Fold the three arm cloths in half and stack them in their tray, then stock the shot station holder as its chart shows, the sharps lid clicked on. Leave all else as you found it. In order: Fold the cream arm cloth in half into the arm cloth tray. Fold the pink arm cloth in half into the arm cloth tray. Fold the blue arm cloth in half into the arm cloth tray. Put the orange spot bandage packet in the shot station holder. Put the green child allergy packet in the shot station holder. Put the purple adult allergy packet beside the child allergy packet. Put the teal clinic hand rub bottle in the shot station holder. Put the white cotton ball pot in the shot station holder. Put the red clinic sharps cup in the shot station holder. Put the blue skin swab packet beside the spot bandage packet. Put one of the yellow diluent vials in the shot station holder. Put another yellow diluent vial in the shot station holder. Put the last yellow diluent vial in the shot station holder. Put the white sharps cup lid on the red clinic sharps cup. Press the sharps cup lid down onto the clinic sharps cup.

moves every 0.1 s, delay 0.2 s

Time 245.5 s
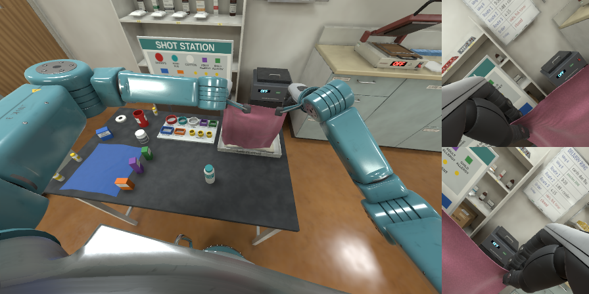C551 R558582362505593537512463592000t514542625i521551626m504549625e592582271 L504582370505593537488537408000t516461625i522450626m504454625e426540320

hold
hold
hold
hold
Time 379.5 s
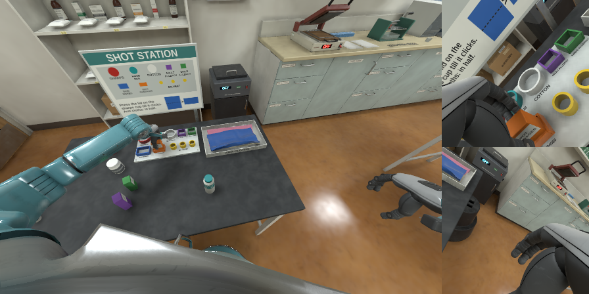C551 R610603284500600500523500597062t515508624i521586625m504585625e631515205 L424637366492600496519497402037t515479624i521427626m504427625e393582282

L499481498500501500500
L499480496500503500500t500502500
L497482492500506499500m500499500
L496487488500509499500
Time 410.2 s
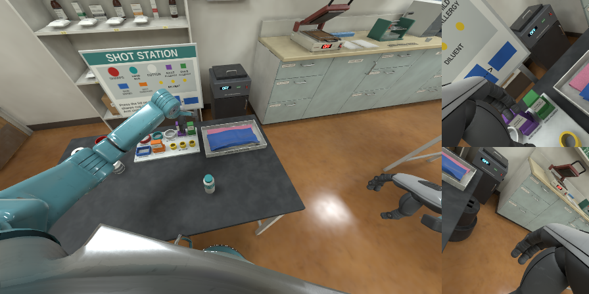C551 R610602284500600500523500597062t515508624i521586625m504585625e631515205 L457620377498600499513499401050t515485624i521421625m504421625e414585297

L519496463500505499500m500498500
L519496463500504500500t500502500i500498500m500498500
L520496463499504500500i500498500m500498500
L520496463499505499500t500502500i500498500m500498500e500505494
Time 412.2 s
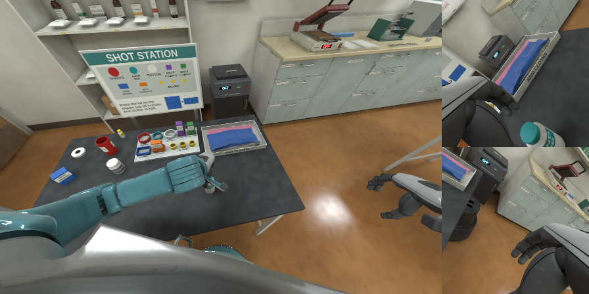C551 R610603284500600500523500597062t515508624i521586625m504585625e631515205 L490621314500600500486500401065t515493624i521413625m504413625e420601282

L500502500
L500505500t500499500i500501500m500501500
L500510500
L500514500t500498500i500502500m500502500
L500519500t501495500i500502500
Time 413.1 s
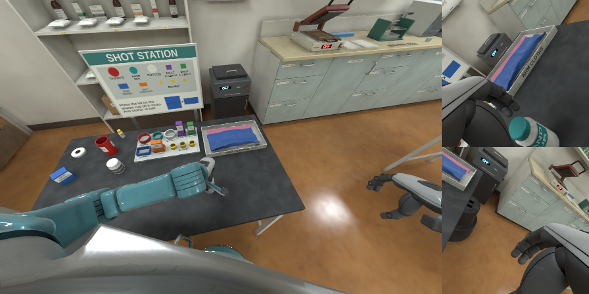C551 R610603284500600500523500597062t515508624i521586625m504585625e631515205 L490629314500600500486500401060t515490624i521415625m504415625e417602278

L500508500t500502500
hold
hold
hold
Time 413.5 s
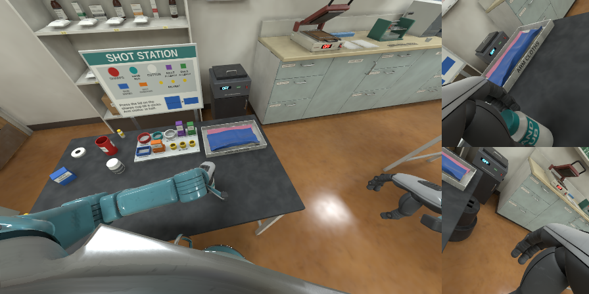C551 R610603284500600500523500597062t515508624i521586625m504585625e631515205 L490635314500600500486500401056t515488625i521417625m504417625e416603276

Lt500495500i500505500m500505500
hold
Lt500495500i500505500m500505500
Lt500496500i500505500m500505500
Lt500496500i500505500m500505500
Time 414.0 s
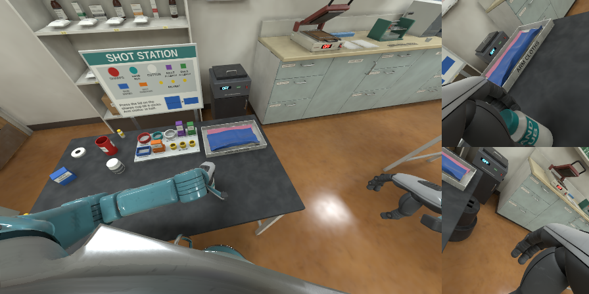C551 R610603284500600500523500597062t515508624i521586625m504585625e631515205 L490635314500600500486500401053t515487624i521419625m504419625e416603276

Lt500496500i500505500m500505500
Lt500496500i500505500m500505500
Lt500496500i500505500m500505500
Lt500501500i500501500m500501500
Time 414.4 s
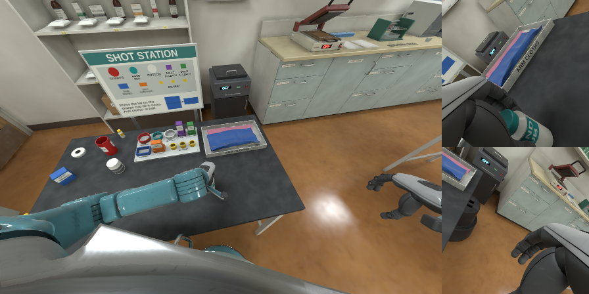C551 R610603284500600500523500597062t515508624i521586625m504585625e631515205 L490635314500600500486500401040t515482624i521426625m504426625e416603276

Lt500495499i500502499
Lt501490498i500505499m500501499
Lt501487498i500507499m500503499
Lt501489498m500504499
Lt501489498i500509498m500505499
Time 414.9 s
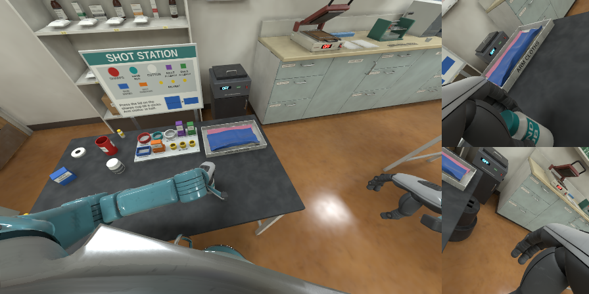C551 R610603284500600500523500597062t515508624i521586625m504585625e631515205 L490635314500600500486500401037t515481624i521429625m504428625e416603276

hold
hold
L500498500t500488498
L500495500
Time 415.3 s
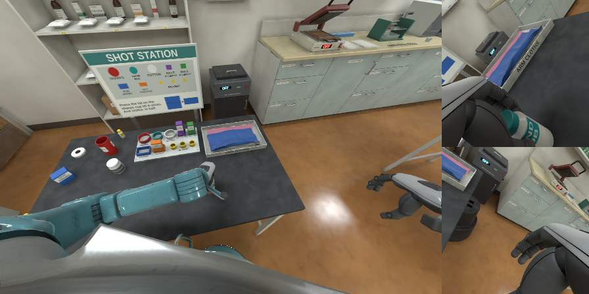C551 R610603284500600500523500597062t515508624i521586625m504585625e631515205 L490635314500600500486500401035t515479624i521429625m504429625e416603276

L500490500
L500486500
L500481500
L500477500e505496511
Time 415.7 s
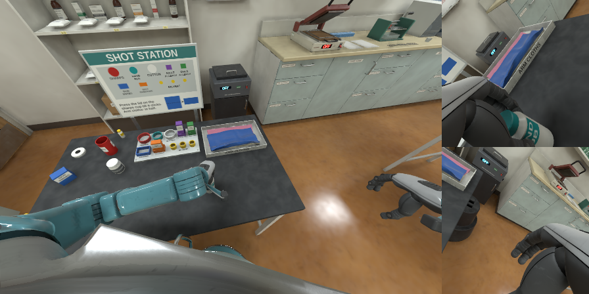C551 R610603284500600500523500597062t515508624i521586625m504585625e631515205 L490632314500600500486500401035t515479624i521430625m504429625e416602276

L500472500e507495514
L500469500
L497469503
L493471507
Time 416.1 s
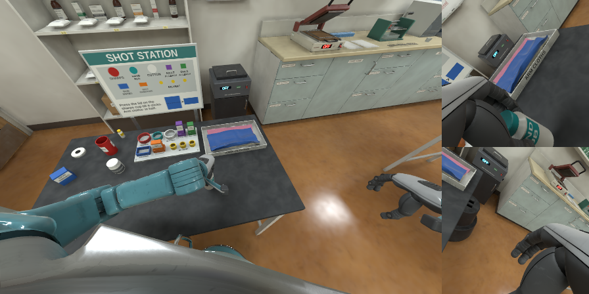C551 R610603284500600500523500597062t515508624i521586625m504585625e631515205 L490623314500600500486500401035t515479624i521430625m504429625e418601280

L487478513
L481485519
L475493524500501500500t502488498
L472497527
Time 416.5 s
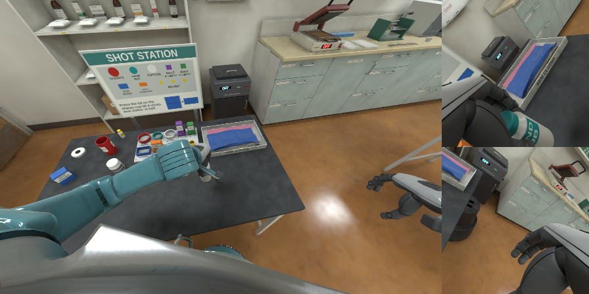C551 R610603284500600500523500597062t515508624i521586625m504585625e631515205 L487612317500600500486500401035t515479624i521430625m504429625e420598285

L471500528
L471500529e471483498
L471500529500501500500
L470499529
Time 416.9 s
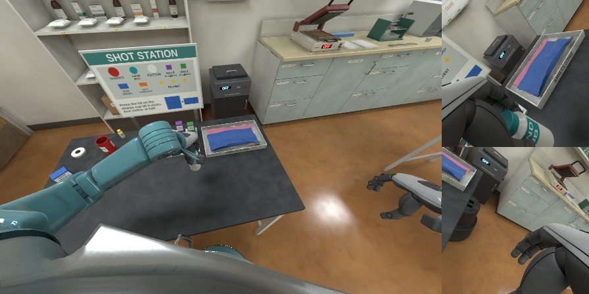C551 R610603284500600500523500597062t515508624i521586625m504585625e631515205 L476610327500600500485500401035t515480624i521430625m504429625e409593285

L470500528
L471500528501500500500
L471500529501501500500
L471499529
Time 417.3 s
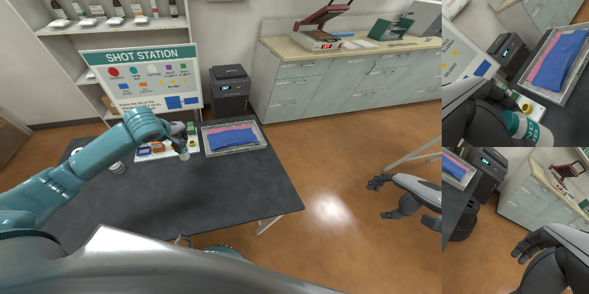C551 R610603284500600500523500597062t515508624i521586625m504585625e631515205 L462610341500600499484499401035t516480624i521430625m504429625e399586284

L471499529
L471499528
L471500528
L471500529501501500500
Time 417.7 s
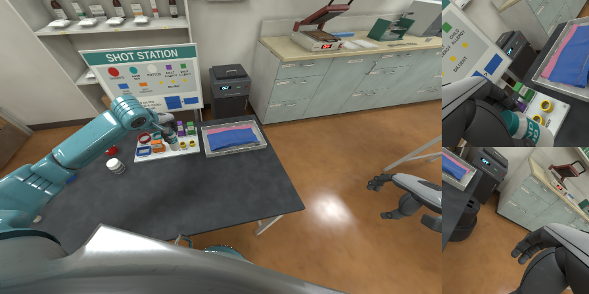C551 R610603284500600500523500597062t515508624i521586625m504585625e631515205 L452610352500600500483500401035t516480624i521430625m504429625e393581283

L470499529
L470499528
L471500528
L471500529
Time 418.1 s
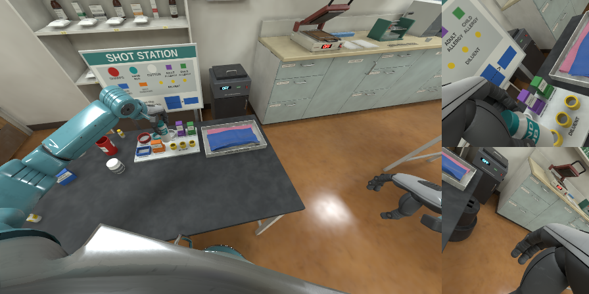C551 R610603284500600500523500597062t515508624i521586625m504585625e631515205 L438610365500600500482500402035t516480624i521430625m504429625e391577284

L471499529500501500500
L472500528
L475504525
L478508521
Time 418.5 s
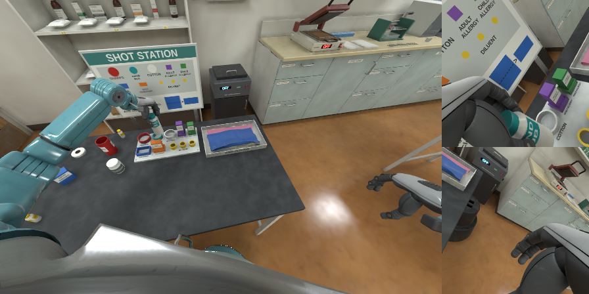C551 R610603284500600500523500597062t515508624i521586625m504585625e631515205 L426610377501600500481500402035t516480624i521430625m504429625e392575287

L484514516
L489519510501500501500
L494521505
L498521502
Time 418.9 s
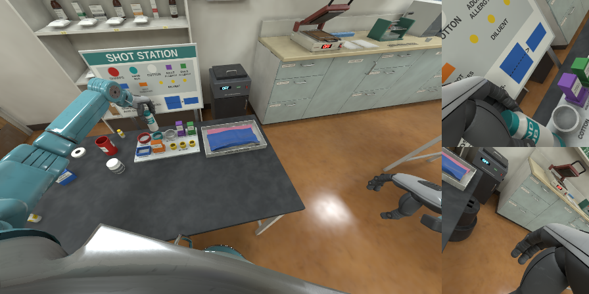C551 R610603284500600500523500597062t515508624i521586625m504585625e631515205 L418613385501600500481500402035t516480624i521430625m504429625e395574292

L500519501
L500516500500500500500
L500511500
L500506500
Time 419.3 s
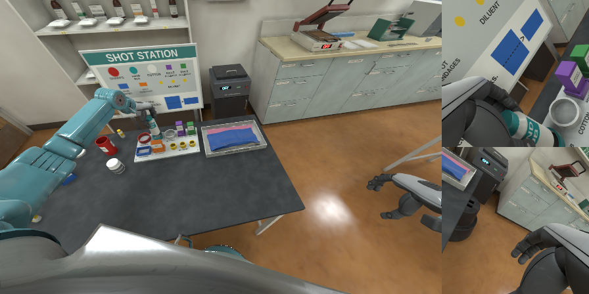C551 R610603284500600500523500597062t515508624i521586625m504585625e631515205 L416622386500600501481501402035t516480624i521430625m504429625e397577292

L500502500
hold
hold
hold
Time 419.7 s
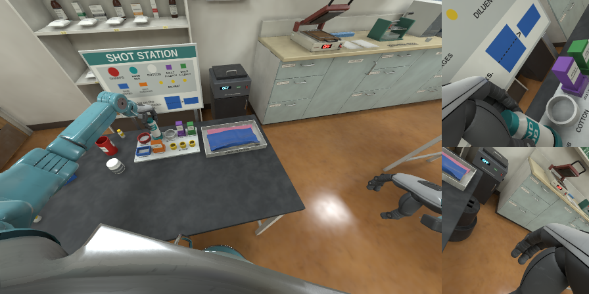C551 R610603284500600500523500597062t515508624i521586625m504585625e631515205 L416626386500600501481501402035t516480624i521430625m504429625e398578292

L500500500
L500502501500500501500
L501503501499500502500
L501502500
L500502500
L500502500
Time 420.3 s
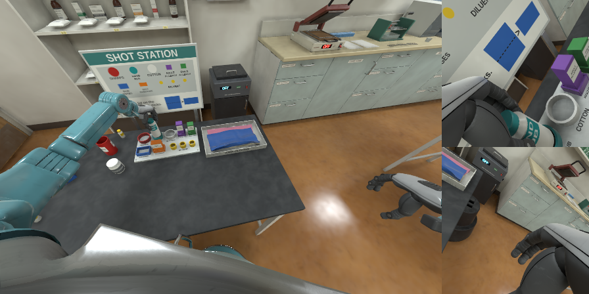C551 R610603284500600500523500597062t515508624i521586625m504585625e631515205 L417626387498600500481500402035t516480624i521430625m504429625e399578292

L500502500
L500502500
L500503499
hold
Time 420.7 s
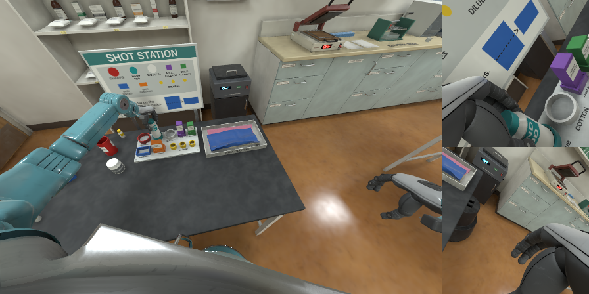C551 R610603284500600500523500597062t515508624i521586625m504585625e631515205 L416627387498600500481499402035t516480624i521430625m504429625e399578293

L501503500
L500504501
L500505500
L500504500
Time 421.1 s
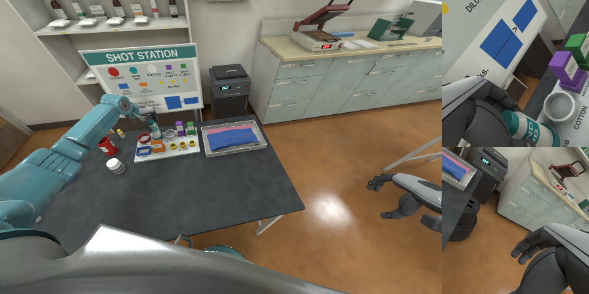C551 R610603284500600500523500597062t515508624i521586625m504585625e631515205 L417629387498600500481499402035t516480624i521430625m504429625e399578292

L500505500
L500505500
L500504500
L500503500
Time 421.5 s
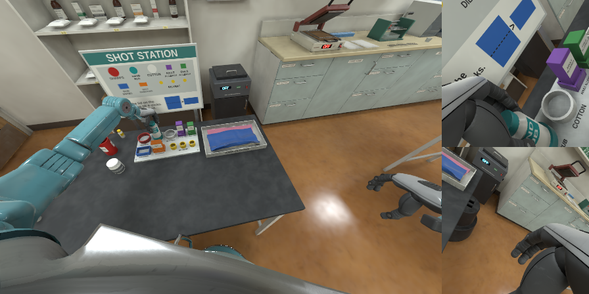C551 R610603284500600500523500597062t515508624i521586625m504585625e631515205 L417631387498600500481499402035t516480624i521430625m504429625e400579293

L500502500
hold
L500500500
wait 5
Lt500490499i499506499m501503499
Lt500496500i500502500m500501500
Lt500501500i500499500m500499500
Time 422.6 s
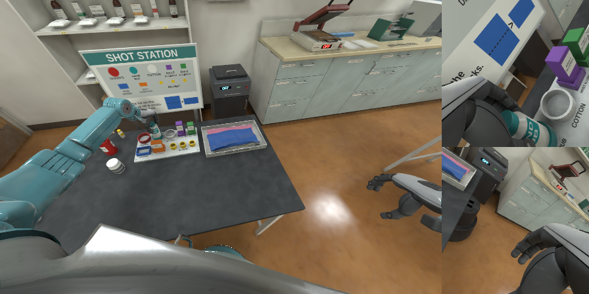C551 R610603284500600500523500597062t515508624i521586625m504585625e631515205 L416632387498600500481499402035t516480624i521430625m504429625e400580293

Li500499500
Lt500502500i500498500m500498500
Lt500502500i500498500m500497500
Lt500505500i500494500m500494500
Lt500507500i500491500m500491500
